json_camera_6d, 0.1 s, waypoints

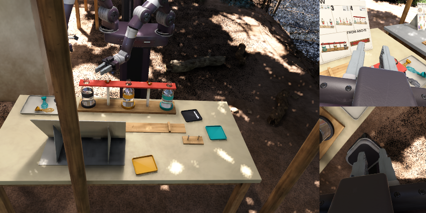R -578 -278 1586, -10 78 62, -85 -39 35, 24. L -350 -204 1497, -55 53 -65, -84 -39 39, 30. Base. Camera 1071, 10 -78 -62
{"right": {"position": [-0.578, -0.278, 1.586], "rotation": [-0.516, 0.496, -0.699, -0.851, -0.388, 0.353], "gripper": 0.024}, "left": {"position": [-0.350, -0.204, 1.497], "rotation": [0.045, -0.752, -0.658, -0.836, -0.389, 0.387], "gripper": 0.030}, "base": [0.000, 0.000, 0.000]}

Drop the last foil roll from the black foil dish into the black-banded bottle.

{"right": {"position": [-0.577, -0.278, 1.586], "rotation": [-0.516, 0.495, -0.699, -0.851, -0.389, 0.352], "gripper": 0.025}, "left": {"position": [-0.294, -0.202, 1.499], "rotation": [0.010, -0.730, -0.683, -0.864, -0.350, 0.362], "gripper": 0.030}, "base": [-0.001, 0.000, 0.000]}
